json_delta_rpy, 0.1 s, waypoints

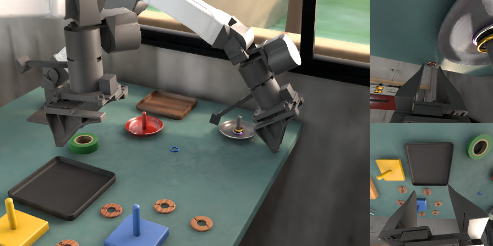R 276 -6 128, 4 -5 -100, -5 100 -5, 75. L 619 269 15, 57 -3 -82, 6 100 0, 33. Camera 699 -675 563, -26 84 -48, 95 30 2

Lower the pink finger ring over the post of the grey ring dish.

{"right": {"position": {"x": -0.1, "y": 0.1, "z": 0.1}}, "left": {"position": {"x": -0.1, "y": 0.0, "z": -1.1}, "rotation": {"roll": 0.0, "pitch": 0.1, "yaw": 0.0}, "grip": 0.23}}
